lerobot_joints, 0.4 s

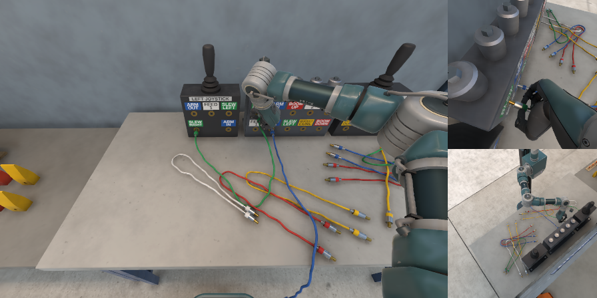R joints 96 33 -97 87 -110 90 -21, 654 -130 112, 42 33 -85, -4 -93 -37, 3, tips 18 34 106, 19 58 108, 7 46 62, -10 44 55, -22 42 50. Torso joints 660. Base. Head 0 47. Camera 134 -3 520, 68 0 -73, 0 -100 0
{"j1.pos": 96.5, "j2.pos": 33.4, "j3.pos": -97.4, "j4.pos": 87.3, "j5.pos": -110.0, "j6.pos": 89.9, "j7.pos": -21.4, "grip.pos": 3, "thumb_x.pos": 17.5, "thumb_y.pos": 33.8, "thumb_z.pos": 106.1, "index_x.pos": 18.7, "index_y.pos": 58.0, "index_z.pos": 108.1, "middle_x.pos": 6.6, "middle_y.pos": 45.7, "middle_z.pos": 61.7, "ring_x.pos": -9.9, "ring_y.pos": 43.6, "ring_z.pos": 55.2, "little_x.pos": -22.1, "little_y.pos": 41.9, "little_z.pos": 50.0, "t1.pos": 659.6, "forward.pos": 0.0, "left.pos": 0.0, "turn_left.pos": 0.0, "pan.pos": 0.0, "tilt.pos": 47.0}

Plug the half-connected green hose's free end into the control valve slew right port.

{"j1.pos": 96.4, "j2.pos": 33.3, "j3.pos": -97.4, "j4.pos": 87.0, "j5.pos": -110.0, "j6.pos": 89.8, "j7.pos": -21.6, "grip.pos": 0, "thumb_x.pos": 19.4, "thumb_y.pos": 46.8, "thumb_z.pos": 99.2, "index_x.pos": 21.7, "index_y.pos": 44.1, "index_z.pos": 99.1, "middle_x.pos": 6.6, "middle_y.pos": 44.7, "middle_z.pos": 62.7, "ring_x.pos": -10.2, "ring_y.pos": 43.3, "ring_z.pos": 55.6, "little_x.pos": -22.1, "little_y.pos": 41.9, "little_z.pos": 51.0, "t1.pos": 659.6, "forward.pos": -0.1, "left.pos": 0.0, "turn_left.pos": 0.0, "pan.pos": 0.0, "tilt.pos": 47.0}
